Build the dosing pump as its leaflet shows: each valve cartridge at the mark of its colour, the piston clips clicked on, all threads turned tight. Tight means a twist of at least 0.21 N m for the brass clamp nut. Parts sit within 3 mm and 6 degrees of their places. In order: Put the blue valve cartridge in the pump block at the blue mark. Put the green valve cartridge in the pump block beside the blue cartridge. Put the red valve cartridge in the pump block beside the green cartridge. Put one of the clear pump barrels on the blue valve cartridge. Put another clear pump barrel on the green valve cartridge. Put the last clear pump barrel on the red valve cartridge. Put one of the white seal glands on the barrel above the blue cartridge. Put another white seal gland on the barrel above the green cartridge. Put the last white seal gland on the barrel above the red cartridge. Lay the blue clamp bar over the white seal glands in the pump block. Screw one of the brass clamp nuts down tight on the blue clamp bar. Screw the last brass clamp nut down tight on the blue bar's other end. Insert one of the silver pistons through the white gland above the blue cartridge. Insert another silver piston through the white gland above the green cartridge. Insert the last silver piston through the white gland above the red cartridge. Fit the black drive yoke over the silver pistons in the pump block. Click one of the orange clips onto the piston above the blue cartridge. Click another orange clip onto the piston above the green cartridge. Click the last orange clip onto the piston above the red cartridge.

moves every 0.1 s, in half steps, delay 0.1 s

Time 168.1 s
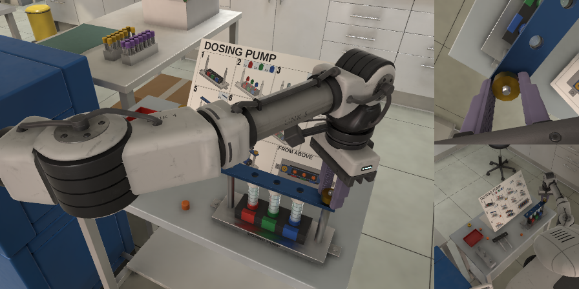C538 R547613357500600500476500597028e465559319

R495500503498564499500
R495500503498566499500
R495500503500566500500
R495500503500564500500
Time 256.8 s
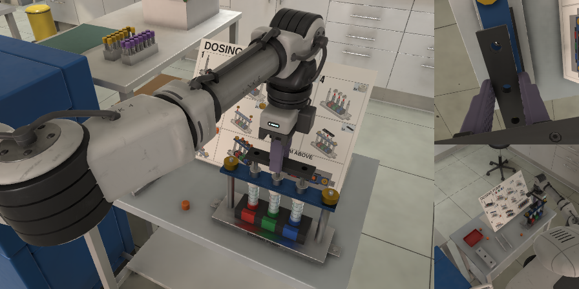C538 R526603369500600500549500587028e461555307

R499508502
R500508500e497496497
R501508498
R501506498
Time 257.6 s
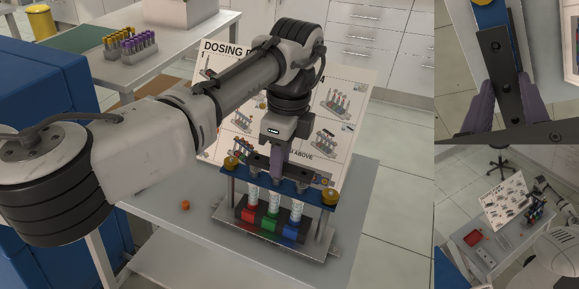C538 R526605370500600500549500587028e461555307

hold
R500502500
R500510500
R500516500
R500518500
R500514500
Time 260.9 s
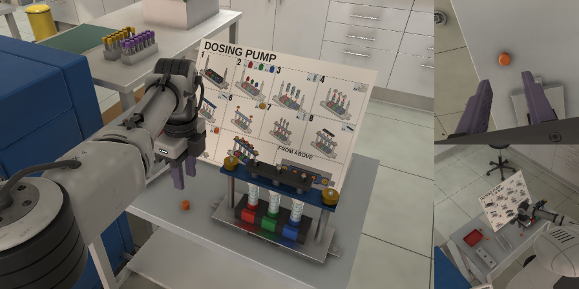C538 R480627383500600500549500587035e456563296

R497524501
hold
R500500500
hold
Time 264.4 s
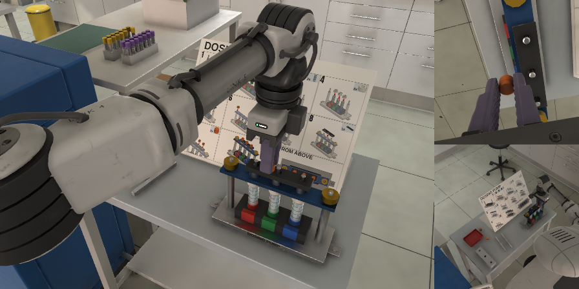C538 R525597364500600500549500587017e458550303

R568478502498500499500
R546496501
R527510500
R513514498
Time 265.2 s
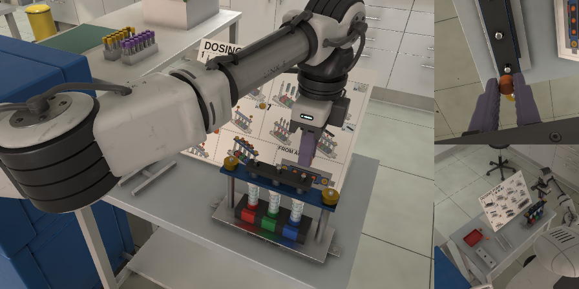C538 R536595364500600500549500587017e462550313

R499520502
R499526502
R499526502
R500524500
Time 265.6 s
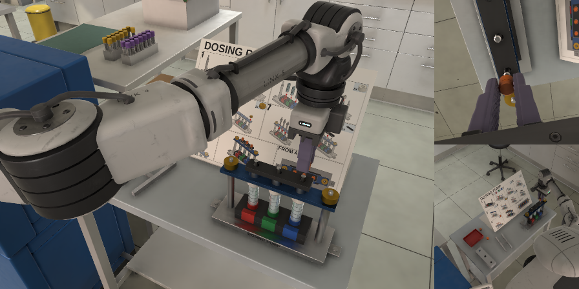C538 R536599364500600500549500587017e462552312

R500520500
R500516500e499500497
R500512500
R500510500
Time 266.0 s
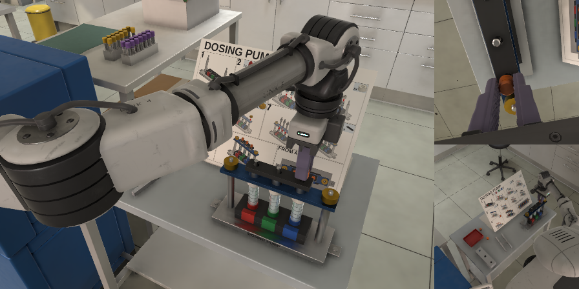C538 R536603364500600500549500587017e462554312

R500508500
hold
hold
hold
R500506500
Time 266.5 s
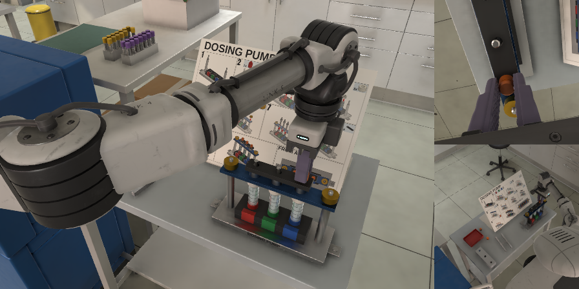C538 R536605364500600500549500587017e462554312

R500510500
R500514500
R500514500
R500520500
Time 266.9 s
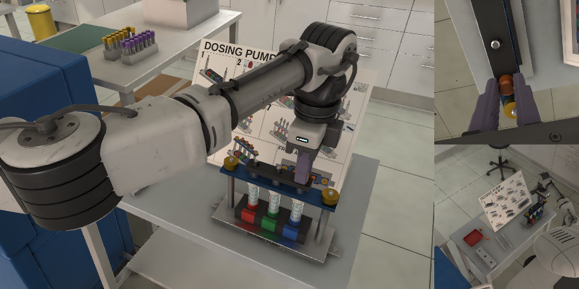C538 R536605364501600500549500587017e462555311

R500524500
hold
hold
R500510500
R499502502499500502510
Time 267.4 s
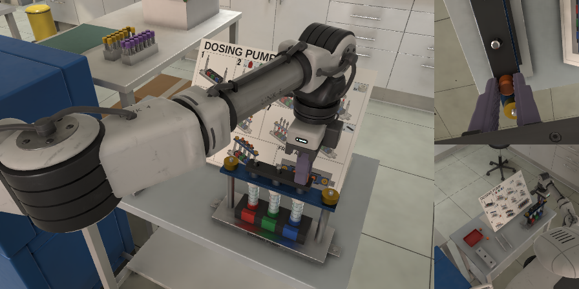C538 R536606364501600500549500587017e462555311

R499498502
hold
hold
hold
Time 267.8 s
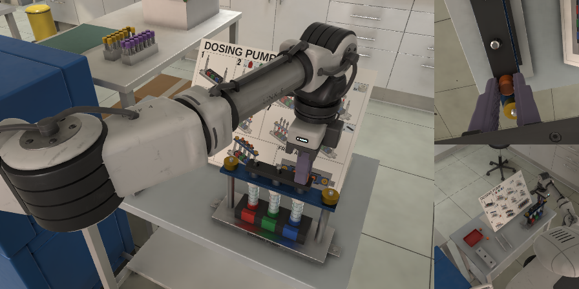C538 R536605364500600500549500587026e463555312

hold
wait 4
R501486498
R499470502500500500507
R488460519
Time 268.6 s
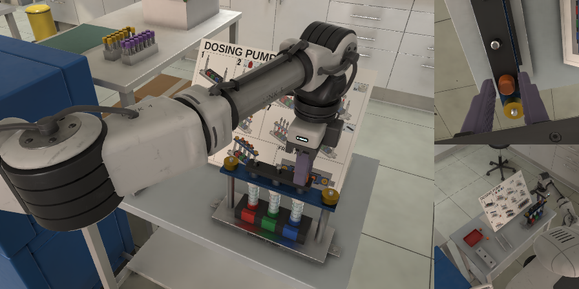C538 R536604364500600500549500587027e462554312

R475464540501498498500e498476506
R458476562499496497500e498478506
R445490577499494497500e501486509
R434500586499494497500e503494511
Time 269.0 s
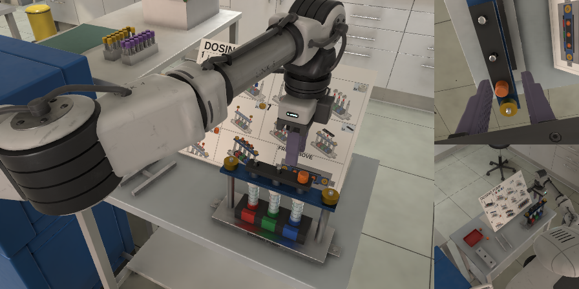C538 R529597373501600499547500588034e462550313

R430506585499494496500e504496514
R427512582499494496500e505498516
R425516581499494497500e506500521
R425518580499492497500e508500528
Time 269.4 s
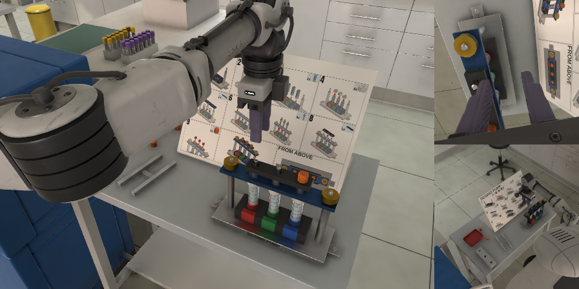C538 R516599389504600498544500590034e463549315

R423520579499492496500e509500532
R422520576499492496500e510502535
R422522576499494496500e510502541
R424524577499494497500e511504547
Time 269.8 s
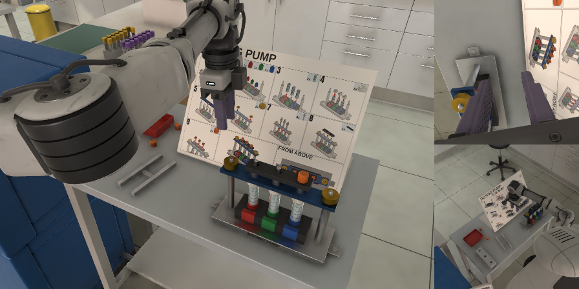C538 R498603407507600497538500592034e465549324

R424526577499492497500e510504555
R426528578499492496500e510506562
R429528581499492496500e508506569
R432528584499492496500e506508577
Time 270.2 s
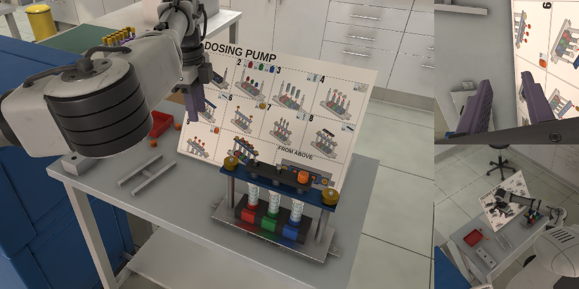C538 R483609423511599496534500594034e467550337

R437532587499494496500e503510585
R447534590499494496500e499514592
R455538593499494496500e493518596
R465544592499492496500e490526595
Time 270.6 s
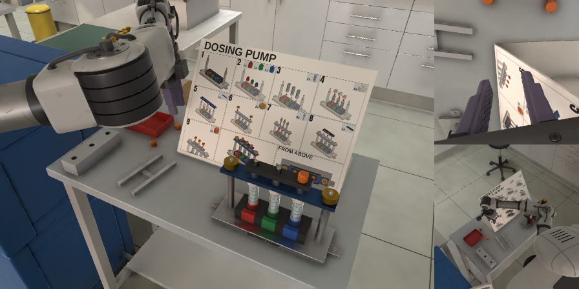C538 R472614438513599496530500595034e467552350

R477550589e484530591
R490556572501494498500e486532573
R499558552501496498500
R506550529501496498500
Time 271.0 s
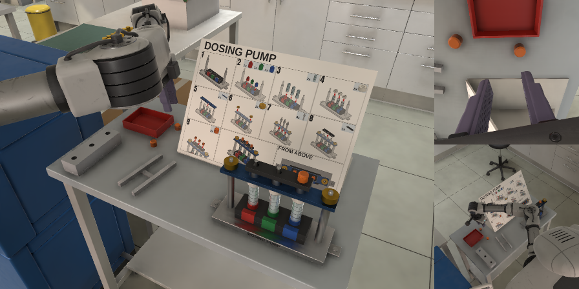C538 R466626457515599496525500597034e464560371

R507540513501498498500
R505522504
hold
hold
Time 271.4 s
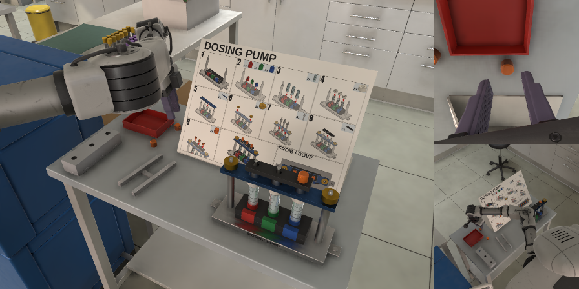C538 R467633460516599496524500597034e463563373

R500500500
R500502500
R502514501
R504526499
R506536500
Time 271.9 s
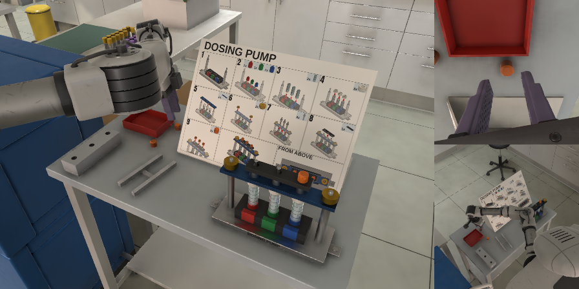C538 R467634460517599496524500597034e463564373

R504538499e499512504
R504532499
R504524499499498497466
R503516499
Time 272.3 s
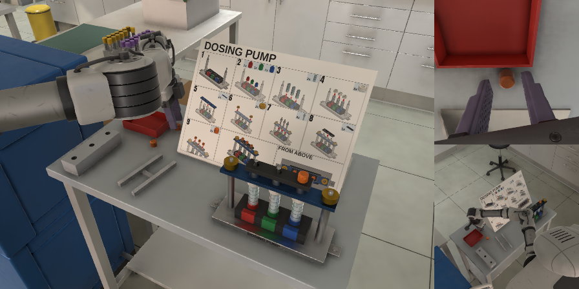C538 R469641460517599496524500597034e463567374

R500508500500500500500
hold
hold
hold
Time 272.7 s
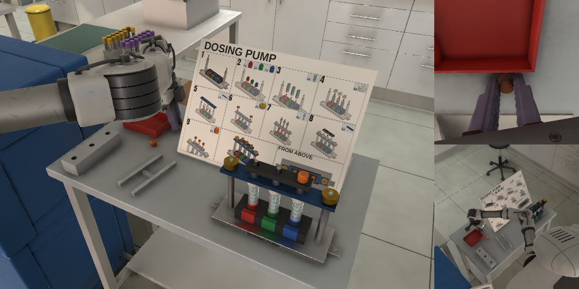C538 R469643460517598496524500597017e463568374

R500486500
R501470496
R499454483
R494444465
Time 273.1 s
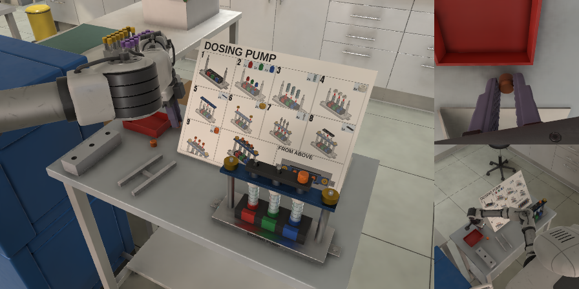C538 R469638459517598496524500597017e464565372

R493438441e516458440
R498436424e517454424
R507438410e515456410
R515442404e510460400
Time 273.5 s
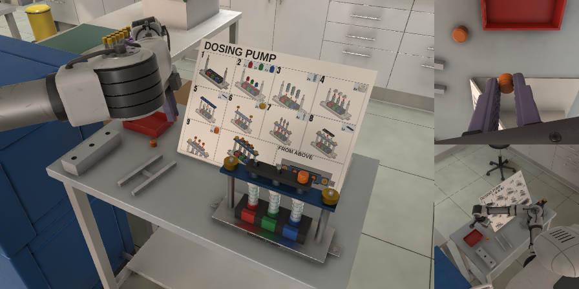C538 R468625444518598496524499597017e467557357

R524446401
R532450403
R542456404
R552460405e489478407
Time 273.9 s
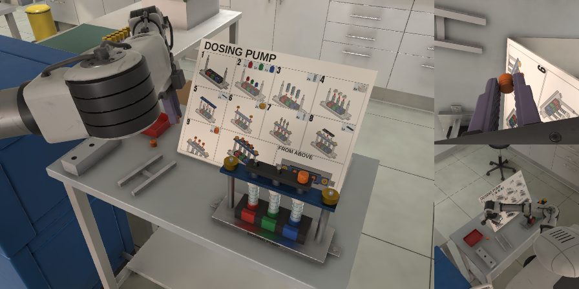C538 R475615424518598496524500597017e467551337

R561464410e485478412
R566468414e483484419
R571470417e481490427
R577472419e480492435
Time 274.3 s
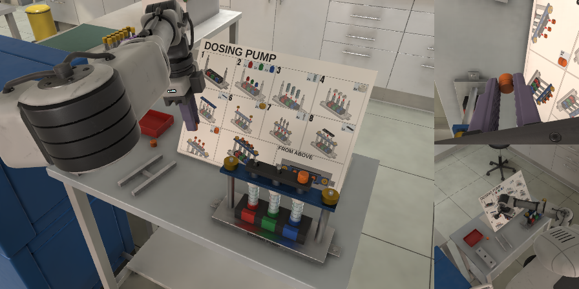C538 R488608406517598496524500597017e464547319

R580472422e481494446
R582472425e483494455
R581472427e486498464
R581472427500502500500e488496471
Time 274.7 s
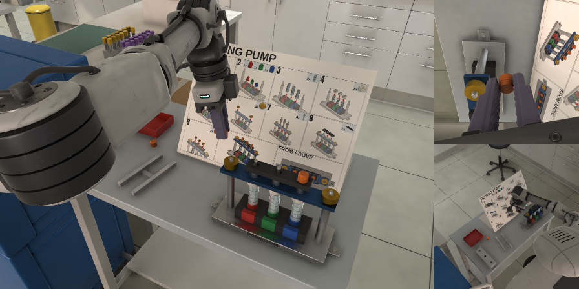C538 R505602391517598496524500597017e460546310

R579472426e489496476
R577468427500500500500e489494480
R564470434e492494485
R551474443e495494490
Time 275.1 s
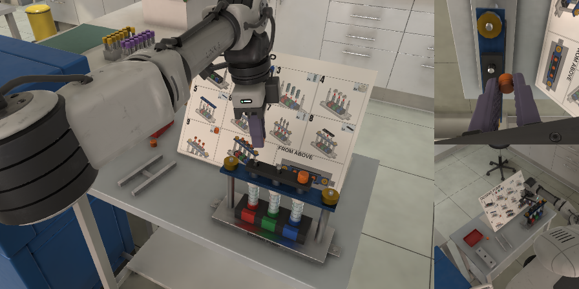C538 R519596378517599496524499597017e458546306

R534490458e495498490
R518504474
R508508488
hold
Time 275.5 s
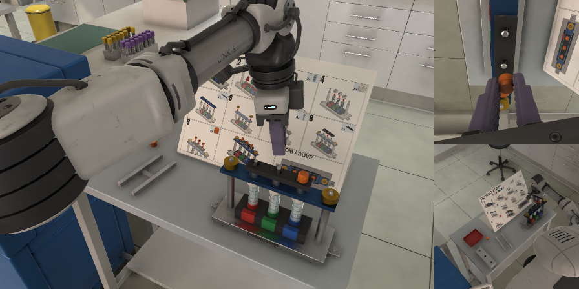C538 R525595370517598496524499597017e457546303

hold
hold
R500510500
R500520500
R499526497
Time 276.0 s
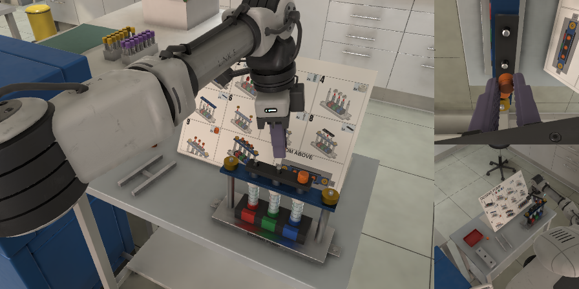C538 R525596370517598496524500597017e457546303

R499526497
R501522498
R500518500
R499516502
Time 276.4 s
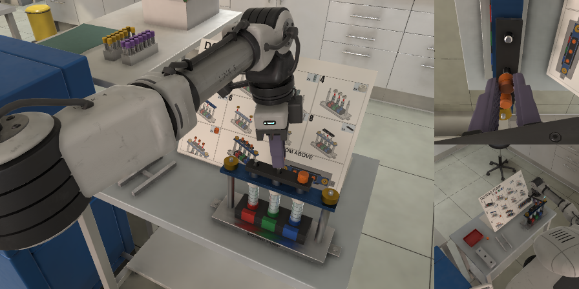C538 R525601369517598496524500597017e458550302

R500514500
R500510500
R500508500
hold
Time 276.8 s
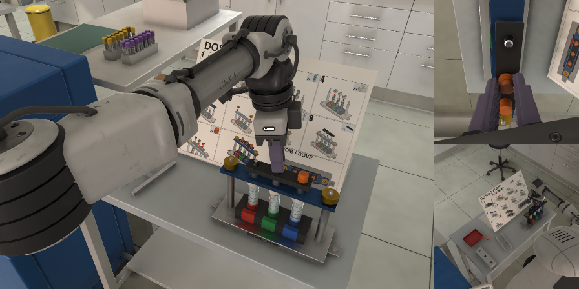C538 R525604369517598496524500597017e458551302

hold
hold
R500504500
R500510500
R500514500
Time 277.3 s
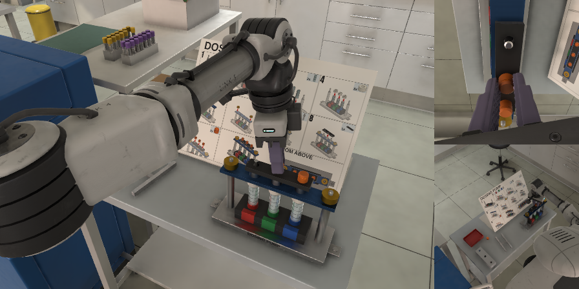C538 R526605369517598496524500597017e458551302

R499514502
R500516500
R500520500499500502500e500502500
hold
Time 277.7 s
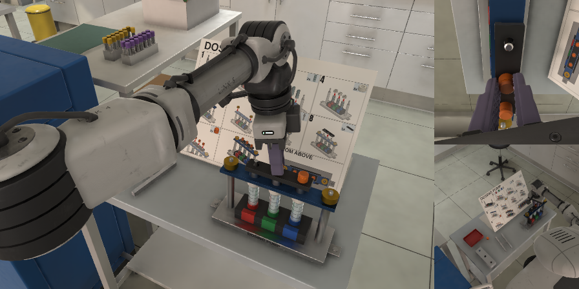C538 R526605369518598496524499597017e458551302

R499520502
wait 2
R500510500
R500502500499500502510
R499500502
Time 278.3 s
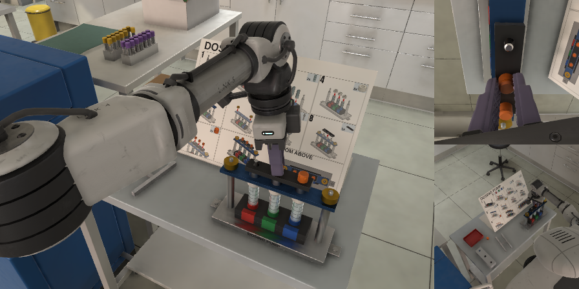C538 R526605369518598496524500597017e458551302

hold
hold
R500500500
hold
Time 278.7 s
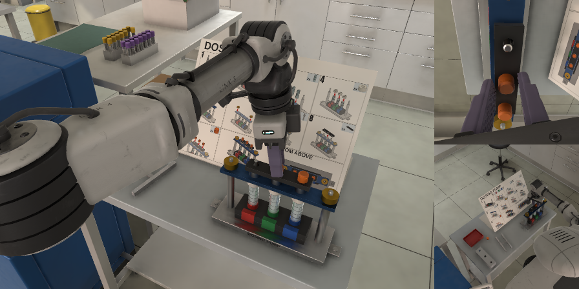C538 R525605370517598496524500597027e458551302

hold
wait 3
R500486500
R497470501500498500507
R486464517501494503500
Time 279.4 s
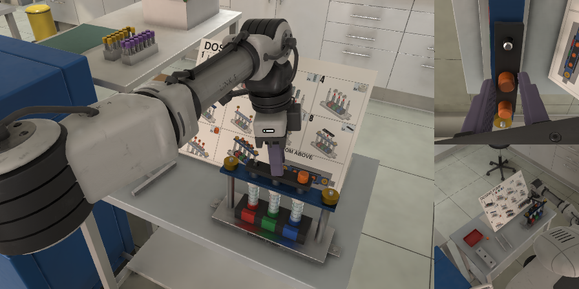C538 R525604370517598496524500597027e458551302

R470472537501488503500e503484511
R451490558501482504500e504488514
R436504570501476504493e507496517
R430518577501470504500e511506520
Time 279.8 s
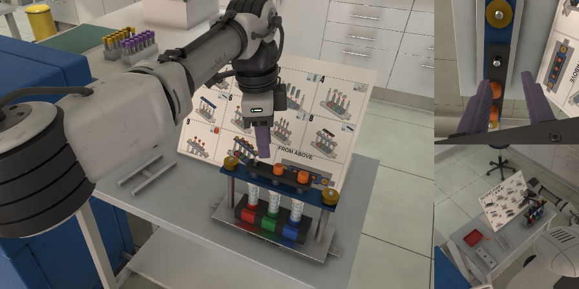C538 R516600380515599498512500599034e458548305

R426526578501468504500e514512523
R425532575500468506508e515516526
R425534575500466506500e516520530
R423538573500466506500e517520534
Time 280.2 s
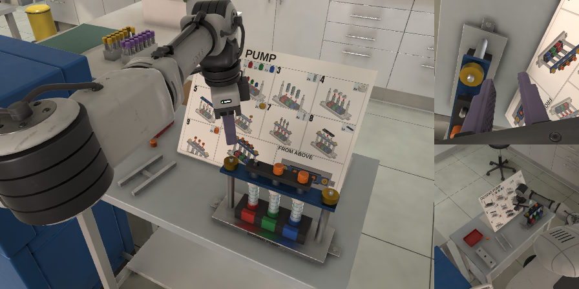C538 R503605394512599501492500600027e461550309

R424542571500464506500e517522539
R424544569498464508500e518522543
R425544567498464508500e518526550
R424544569498466506500e517524553
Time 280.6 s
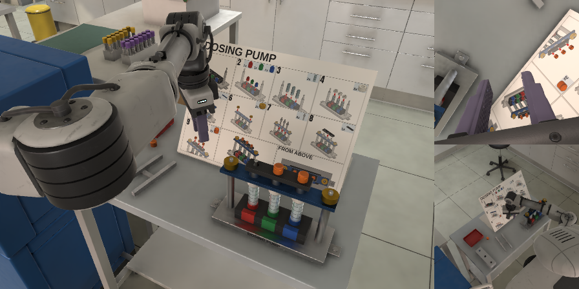C538 R485614410507600502464500593035e465555319

R426544569498466506500e516526557
R426544569498466506500e516524564
R427544567498468506500e512524569
R427544567498470506500e509524572
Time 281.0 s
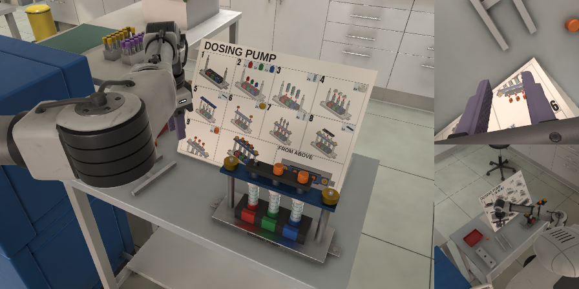C538 R472623422503600502445500583035e467559329

R431540567497472503500
R442534560497476503500
R451528552499482502500
R463520539499490502500
